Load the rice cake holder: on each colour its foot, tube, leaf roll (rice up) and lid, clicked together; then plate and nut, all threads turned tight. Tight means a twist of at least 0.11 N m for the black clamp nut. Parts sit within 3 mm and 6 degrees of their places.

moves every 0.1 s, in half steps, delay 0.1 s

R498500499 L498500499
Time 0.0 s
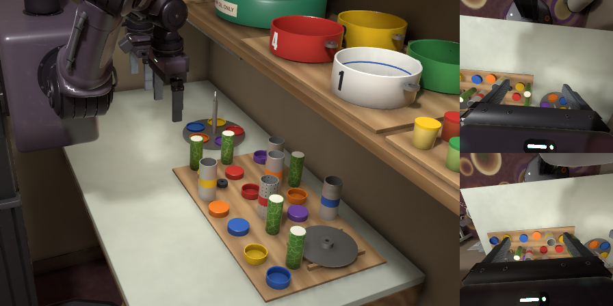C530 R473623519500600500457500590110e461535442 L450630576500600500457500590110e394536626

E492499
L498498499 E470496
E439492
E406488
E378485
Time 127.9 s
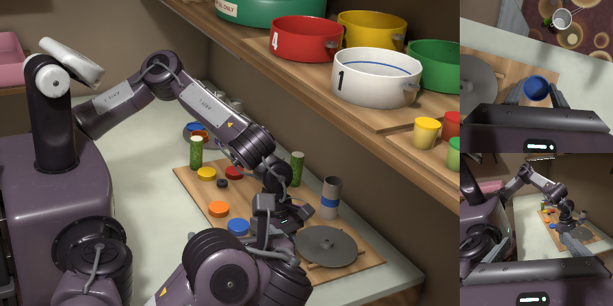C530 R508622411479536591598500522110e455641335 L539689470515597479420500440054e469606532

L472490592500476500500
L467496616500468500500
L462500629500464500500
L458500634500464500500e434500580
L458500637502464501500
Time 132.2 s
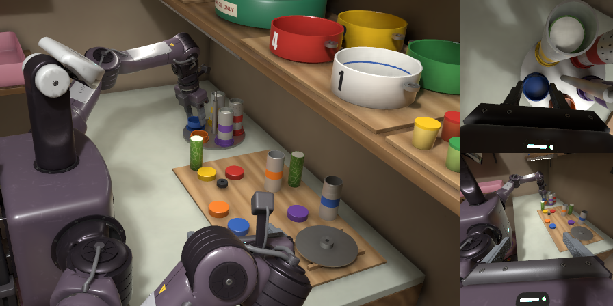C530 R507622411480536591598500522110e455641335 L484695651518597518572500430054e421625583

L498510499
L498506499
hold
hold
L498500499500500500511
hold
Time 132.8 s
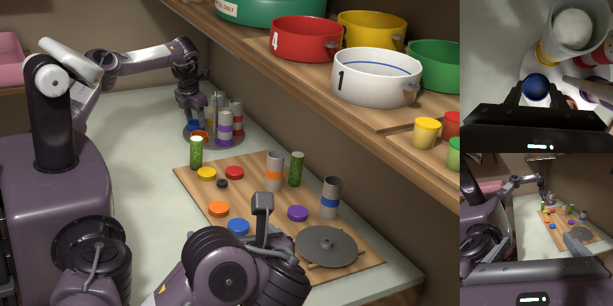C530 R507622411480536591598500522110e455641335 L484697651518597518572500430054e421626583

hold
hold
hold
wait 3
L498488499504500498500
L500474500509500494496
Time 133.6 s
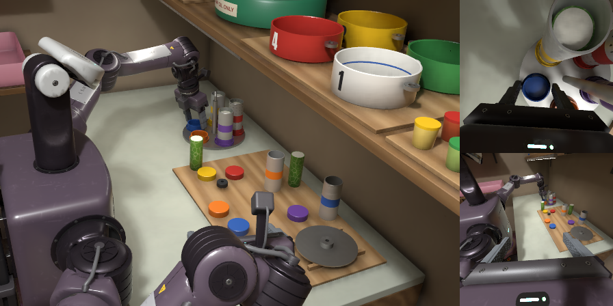C530 R507622411480536591598500522110e455641335 L484698651518597518572500430065e421626583

L500444503520500487500
L504412505531500483500
L502390507536500480500
L504382505536500480500e432514501
L504386505536500480500
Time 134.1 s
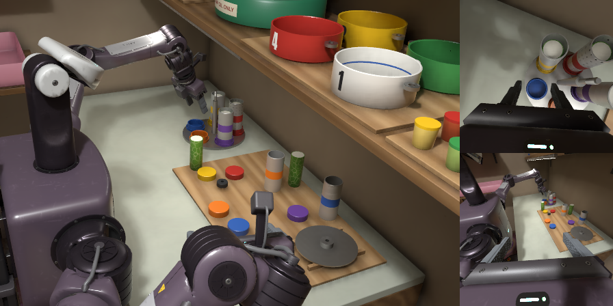C530 R507622411480536591598500522110e455641335 L484680652529588538572506431061e404625584

L504396501535500481500
L509422479528506486500
L511454453520512490500
L521480420515522494500
L531494393512530497500
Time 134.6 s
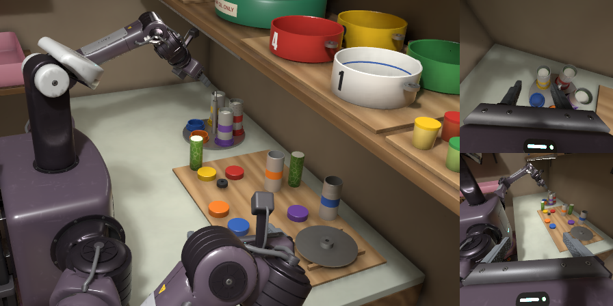C530 R507622411479536591598500522110e455640335 L487656648543568559570515431061e391631584

L542496376511536498500
L554496367512540497500
L562498369511542496500
L570500372509544494500e503492500
L578498378508544493500e516482502
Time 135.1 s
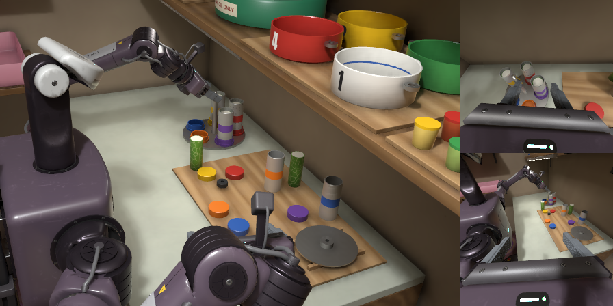C530 R507622411480536591598500522110e455640335 L500655616564560549545523414061e386636583

L584498383507544490500e526474502
L594500383504544491500
L597500386503544492500
L599518390495544506500
L596536397485542523500
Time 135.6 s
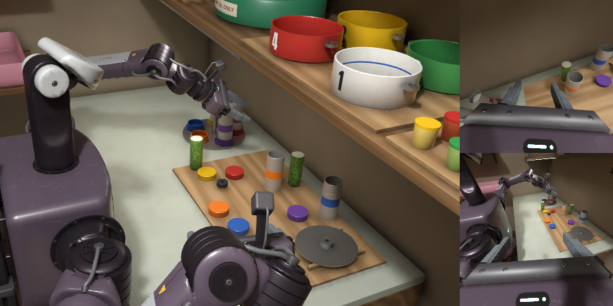C530 R507622411480536591598500522110e455641335 L524654584582552523509527404061e394629584

L580556415474534543500e632430475
L557566433472524557500
L531548456478514546500
L513526477487508527500
L499508494494502511500
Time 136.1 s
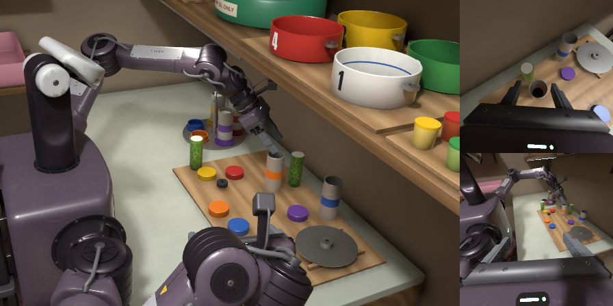C530 R508622411480536591598500522110e455640335 L543668563560579489477504403061e426614578

hold
hold
hold
hold
hold
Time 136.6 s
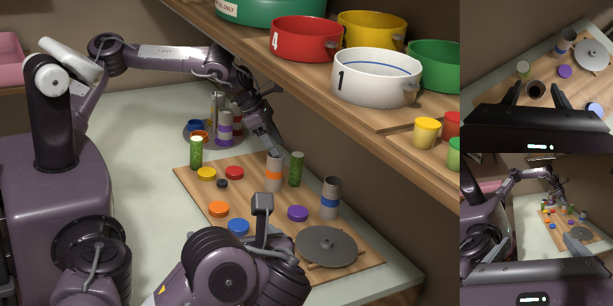C530 R507622411480536591598500522110e455640335 L543669562556582486476500403061e429613576

hold
L498500503
hold
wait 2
L497526500
L497552500500500500493
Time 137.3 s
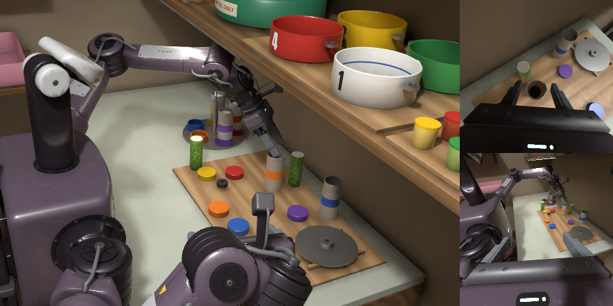C530 R508622411480536591598500522110e455640335 L544669563556582486476500403061e429613576

L499554502
L499538502
L497520500
hold
hold
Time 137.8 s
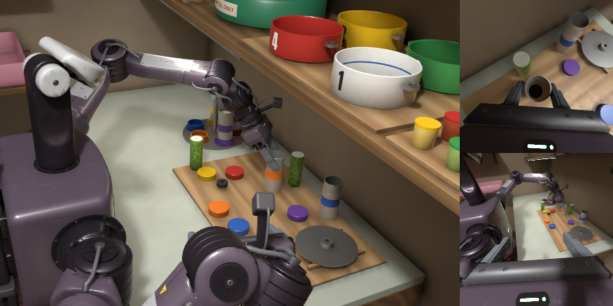C530 R508622411480536591598500522110e455640335 L544680563556582486476500403054e429618578

L497500500500500500481
hold
hold
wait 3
L497492500
L496478502
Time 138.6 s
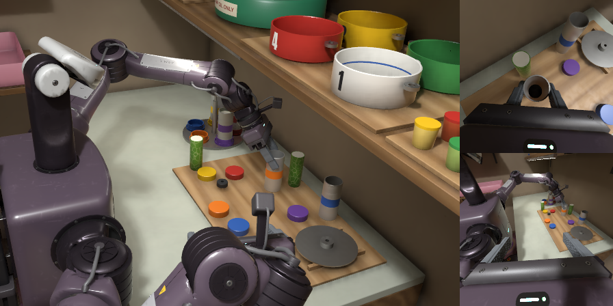C530 R507622411480536591598500522110e455640335 L544680563556582486476500403046e429618578

L495454504
L485442506500498500500
L467452517500490500500e470482500
L444474530500484500500
L422490549500476500500
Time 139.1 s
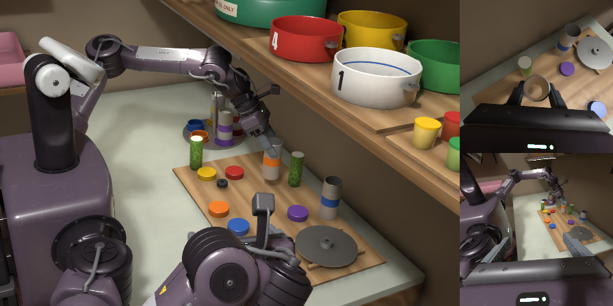C530 R508622411479536591598500522110e455641335 L540670565556582488479500402046e425614578

L403496567500468500500
L398498581500464500500
L398500591500462500500
L405500598499460502500e424538507
L411500606499460502500e438534503
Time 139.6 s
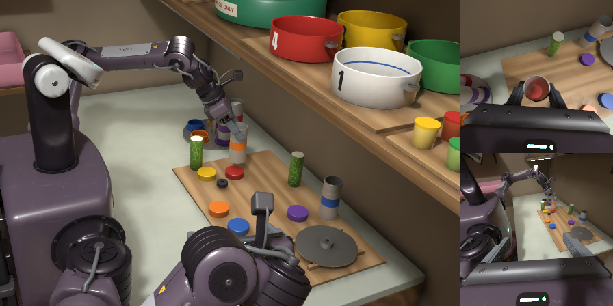C530 R507622411479536591598500522110e455641335 L515669583558582505509500400046e402622583

L421500613502462501500e452534501
L429500619502462501500e467528500
L439498622500462500500e480518500
L449498617502464501500
L463500598502470501500
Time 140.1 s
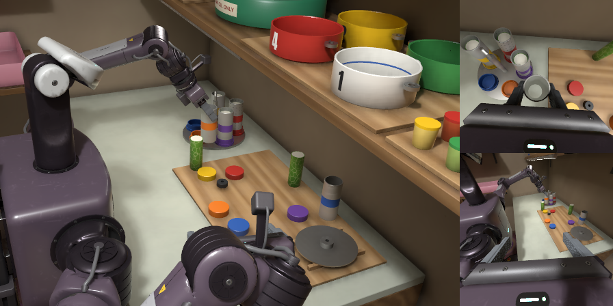C530 R507622411479536591598500522110e455640335 L495669614552582524543499410046e389631583

L476498575502478501500
L486496545502488501500
L493496520501494498500
L498498506
hold
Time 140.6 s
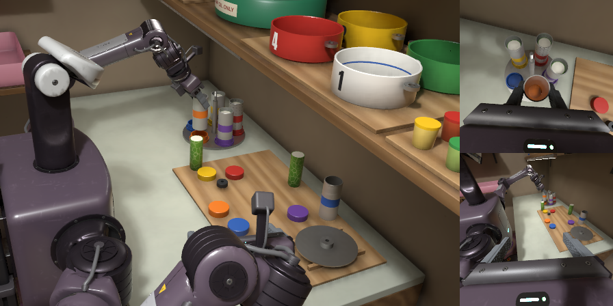C530 R507622411480536591598500522110e455640335 L489669631547582533558500419046e390631583

L498498499
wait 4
L498498496
hold
hold
hold
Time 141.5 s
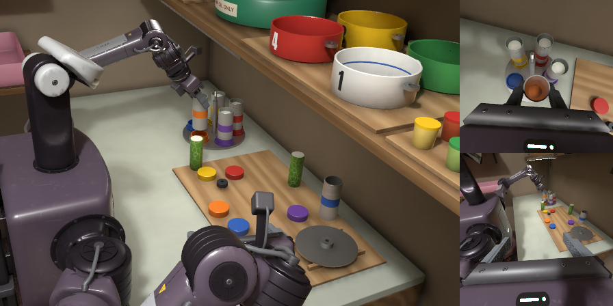C530 R507622411480536591598500522110e455640335 L488669631547582534559500419046e390631583

L498508499
L498520499
L498524499
L498522499500500500500
L498522499
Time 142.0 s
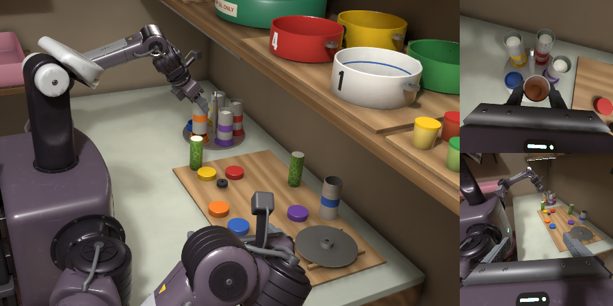C530 R507622411480536591598500522110e455640335 L489673631547582533559500419046e389633584

L498526499
L498522499
L498518499
L498516499
L498516499
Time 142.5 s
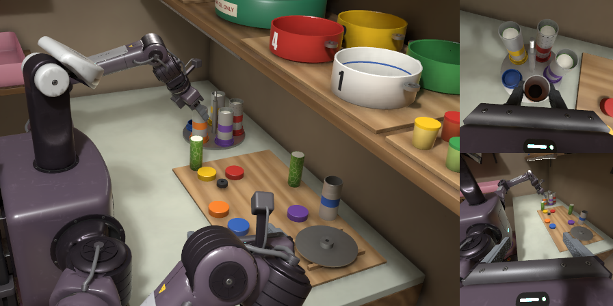C530 R507622411480536591598500522110e455640335 L488679631547582534559500419046e388635584

L498522499
L498528499
hold
hold
L499514502
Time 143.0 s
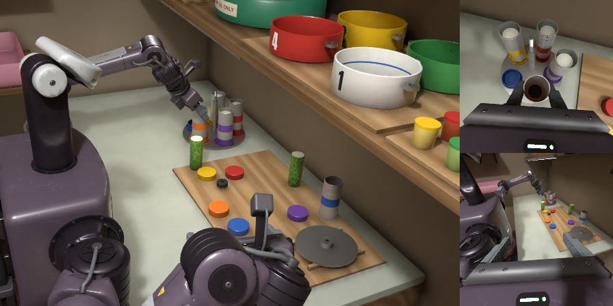C530 R507622411480536591598500522110e455640335 L488680631547581535559501419046e387636584

L499502502496500502510
L498500499
L498500499
hold
hold
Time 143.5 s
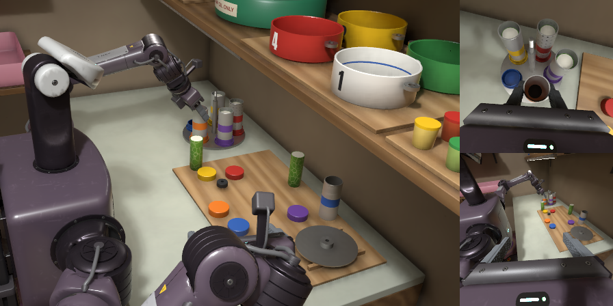C530 R507622411480536591598500522110e455640335 L489680631546582534559501419048e388635584

hold
hold
hold
L498488499
L498474499
L498452499
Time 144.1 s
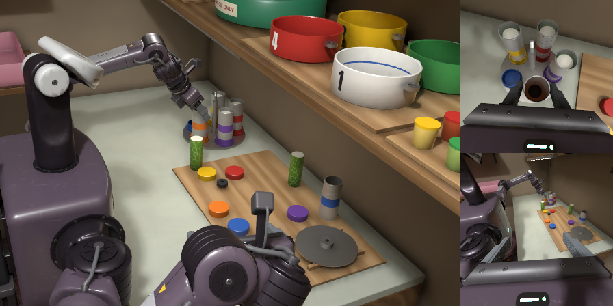C530 R507622411480536591598500522110e455640335 L489678631546582534559500419056e388635584

L498438499500500500504
L500448497
L500466497
L504484491
L513496483501502498500
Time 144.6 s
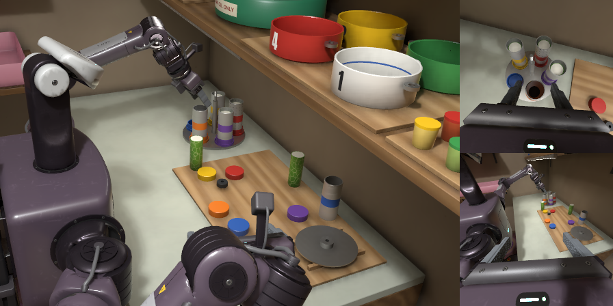C530 R507622411480536591598500522110e455640335 L489666631546582534559500419060e391631584

L531500463502502497500
L548498444504502495500
L570496422505504494500
L583496405506506492500e541470499
L589496397506506489500e552460494
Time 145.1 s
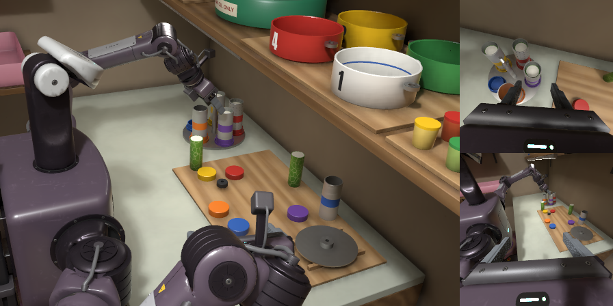C530 R507622411480536591598500522110e455640335 L502666616550579535556500417060e395628584

L592496396506506489500
L593496395504506491500
L593496395504506491500
L590498395506506489500e589462475
L589498397506506489500e593466468
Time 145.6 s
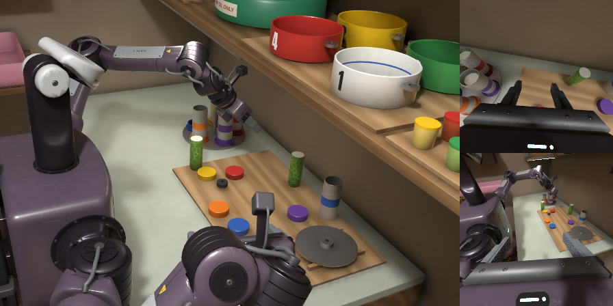C530 R508622411480536591598500522110e455641335 L529666588559572536552500415060e414618581

L590496395506506489500e597470458
L592496396504506491500e600478451
L592494396504506491500e601484444
L589496397504506491500e597490436
L589496397504506488500e592496429
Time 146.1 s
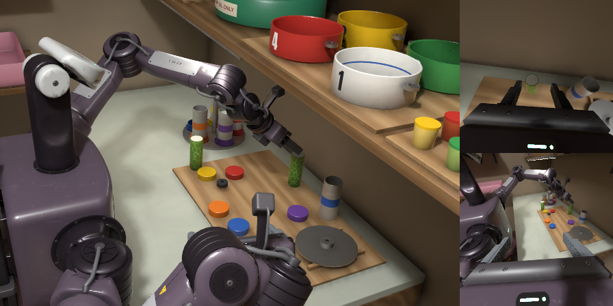C530 R508622411480536591598500522110e455641335 L555665559567565536548500412060e440610569

L585496402504506488500e585502424
L576496414504504491500
L561498431503504492500
L538502454
L521506476501502496500
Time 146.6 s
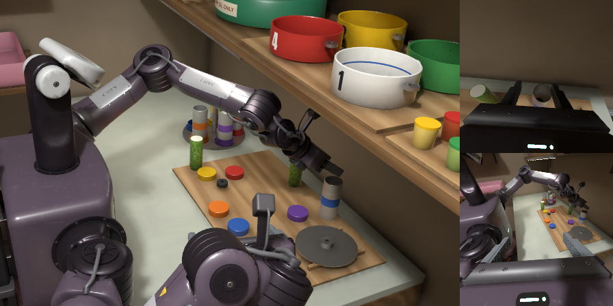C530 R508622411480536591598500522110e455641335 L576665536573558536544500410060e462610551

L508512489
L500516497
L497510500
hold
hold
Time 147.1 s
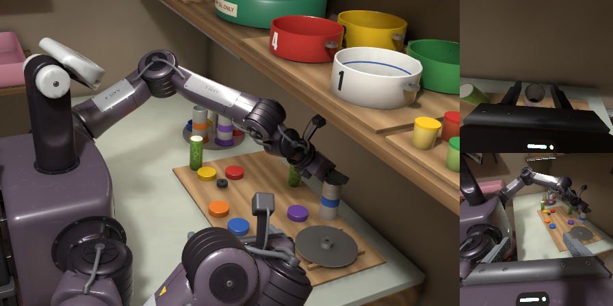C530 R508622411479536591598500522110e455641335 L578668533574557536544500410060e465613548

hold
hold
L498500503
L496500505
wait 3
L496518502
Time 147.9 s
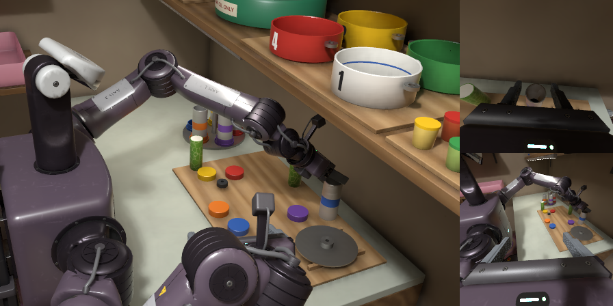C530 R508622411480536591598500522110e455641335 L578669534574557536544500410060e465613548

L496538502500500500493
L496542502
L496530502
L496516502
hold
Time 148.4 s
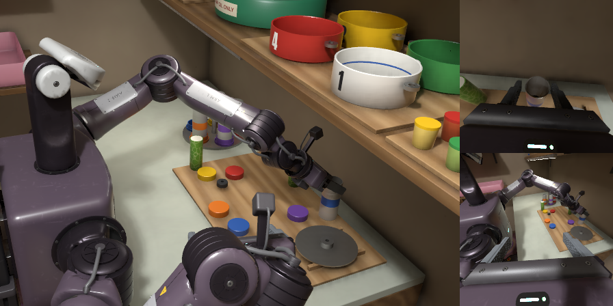C530 R508622411479536591598500522110e455641335 L578677534574557536544500410058e466616549

hold
L497498500500500500482
hold
hold
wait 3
Le504508501
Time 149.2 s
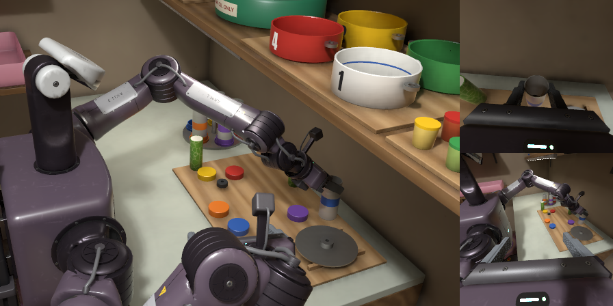C530 R508622411480536591598500522110e455641335 L578677534574557536544500410047e466616549

Le506532515
Le506552525
L498500503e507558523
Le504558521
Le506558515
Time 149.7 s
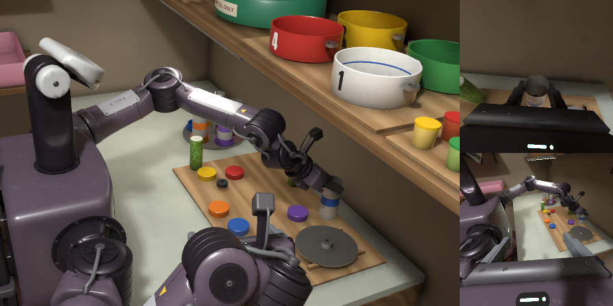C530 R508622411480536591598500522110e455641335 L578677534574558536543500410047e467625554

Le503560512
Le504560508
Le506560505
Le506560502
Le503556500
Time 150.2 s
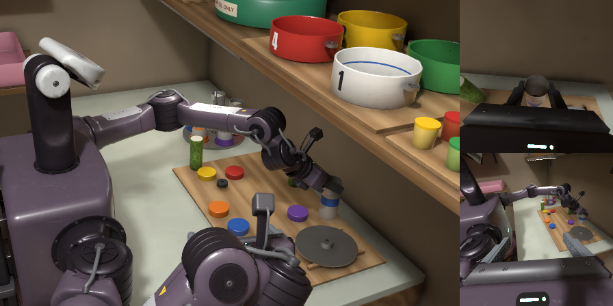C530 R508622411480536591598500522110e455641335 L578677534574558536544500410047e468641557

hold
hold
hold
hold
L496490505500500497500
L493478512500498493500
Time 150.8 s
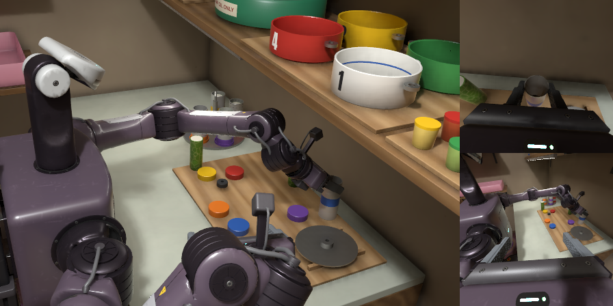C530 R508622411480536591598500522110e455641335 L578677534574557536543500410047e468648557

L486448535502494484500
L475418559503490477500
L459396587502484474500
L446386607505480474500
L436384620506478472500
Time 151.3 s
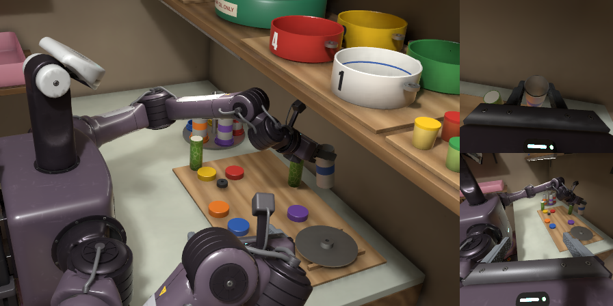C530 R507622411479536591598500522110e455641335 L571658549579542544551494414047e460645566

L428388621508476473500
L422404619508476476500
L417426615507476480500
L414458613506476489500
L411482610504476495500
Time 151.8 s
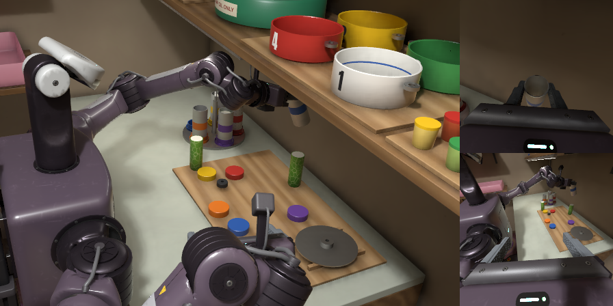C530 R507622411479536591598500522110e455641335 L550633582574522564567487427047e440640579

L407496608501476498500
L403500607500476500500
L400500605502476501500
L400498605502474501500
L398498603502474501500
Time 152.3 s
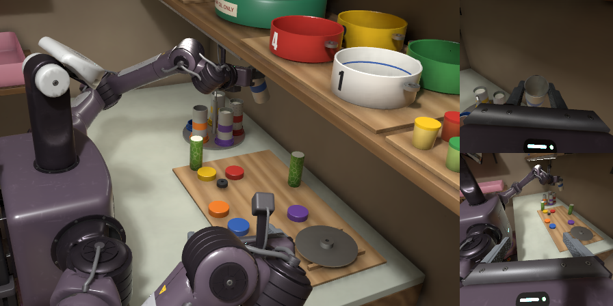C530 R507622411479536591598500522110e455640335 L524632611558520579581488443047e420642586

L398500603500476500500
L398500604500476500500
L399498602502476501500
L407498595502478501500
L419500586500480503500
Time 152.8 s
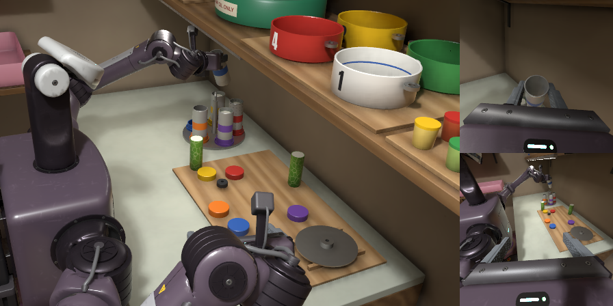C530 R507622411480536591598500522110e455640335 L496632639538520590592489464047e399643587

L436506567499484502500
L456516544496490502500
L476540522487494507500
L491568506477498513500
L497592498472500517500
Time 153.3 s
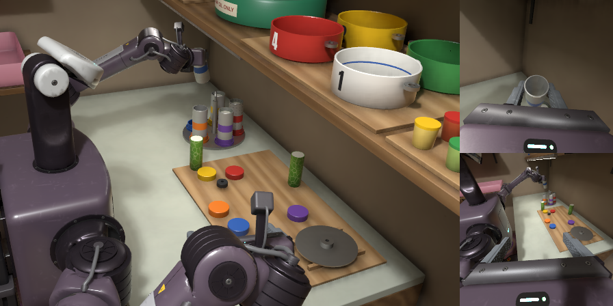C530 R507622411480536591598500522110e455640335 L484639653527528592596491474047e391644585

L497606498468500519500
L496600495469500517500e525500504
L496582495473500515500
L496550495483500509500
L498526496491500506500
